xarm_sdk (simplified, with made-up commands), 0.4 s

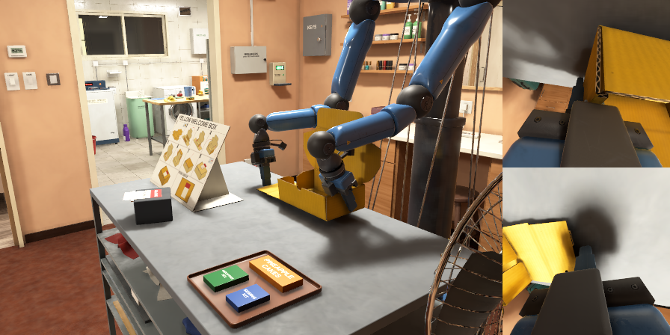R 489 -286 863, 7 31 -95, -2 -95 -31, 0. L 477 119 895, -50 1 -87, -2 -100 0, 13. Base. Camera 1306 894 1316, -52 -81 -26, -84 54 -3
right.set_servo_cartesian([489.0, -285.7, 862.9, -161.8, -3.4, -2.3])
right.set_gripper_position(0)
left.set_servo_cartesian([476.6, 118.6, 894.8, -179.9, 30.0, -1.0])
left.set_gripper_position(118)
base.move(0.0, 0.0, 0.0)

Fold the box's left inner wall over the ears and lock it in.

right.set_servo_cartesian([488.2, -285.8, 862.5, -161.8, -3.4, -2.3])
left.set_servo_cartesian([474.9, 119.4, 895.3, -180.1, 30.0, -1.1])
left.set_gripper_position(34)
base.move(-0.1, 0.0, 0.0)
